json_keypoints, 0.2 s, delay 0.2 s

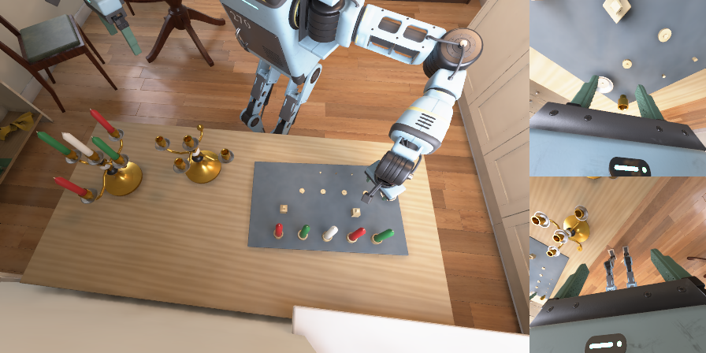R 489 -93 405, 0 0 -100, 0 -100 0, 110. L 192 659 74, -23 6 -97, -27 -96 0, 66. Base. Camera 659 614 837, -29 -31 -91, -69 72 -3
{"right": {"points": [489.2, -93.3, 524.5, 489.4, -28.0, 404.7, 489.5, -158.0, 404.4]}, "left": {"points": [220.1, 652.0, 190.0, 180.6, 618.0, 73.7, 203.3, 700.6, 73.4]}, "base": [0.0, 0.0, 0.000]}

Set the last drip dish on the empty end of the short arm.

{"right": {"points": [489.3, -93.3, 524.3, 489.5, -28.0, 404.4, 489.5, -158.0, 404.2]}, "left": {"points": [188.9, 691.2, 176.8, 151.3, 655.6, 60.4, 165.6, 740.0, 61.5]}}
